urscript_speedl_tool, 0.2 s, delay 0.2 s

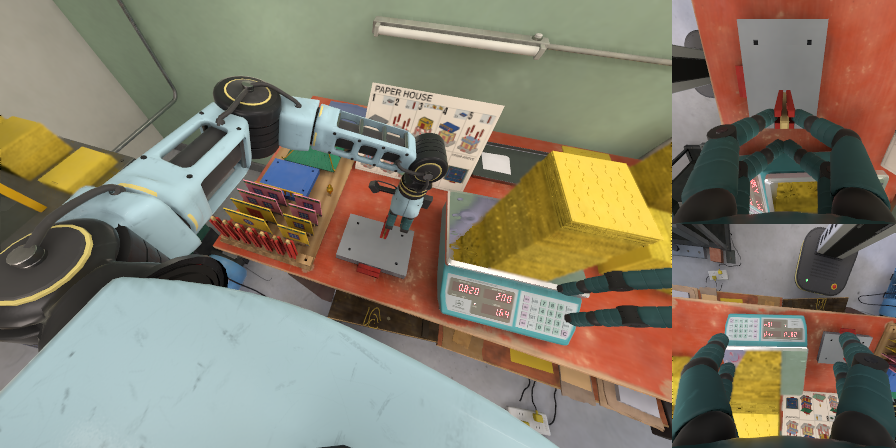R 360 290 39, 0 100 0, -98 0 22, 112, tips 19 -66 131, 19 66 131, -19 66 131, -19 -66 131. L 160 513 302, -1 100 -1, 33 1 95, 13, tips 19 15 130, 19 -14 131, -19 -5 128, -19 5 128. Base. Head 25 60. Camera 1485, 0 87 50, 100 0 0

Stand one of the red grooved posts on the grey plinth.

speedl(in_tool([0.000, 0.000, 0.000, 0.00, 0.00, 0.00]), a=5) # right
rq_move(0) # right
set_thumb([0.000, 0.000, 0.000]) # right
set_index([0.000, 0.000, 0.000]) # right
set_middle([0.000, 0.000, 0.000]) # right
set_ring([0.000, 0.000, 0.000]) # right
speedl(in_tool([-0.093, 0.057, 0.015, 0.00, 0.00, 0.00]), a=5) # left
rq_move(255) # left
set_thumb([0.000, 0.000, 0.000]) # left
set_index([0.000, 0.000, 0.000]) # left
set_middle([0.000, 0.000, 0.000]) # left
set_ring([0.000, 0.000, 0.000]) # left
set_base([0.000, 0.000, 0.00])
set_head([0.00, 0.00])
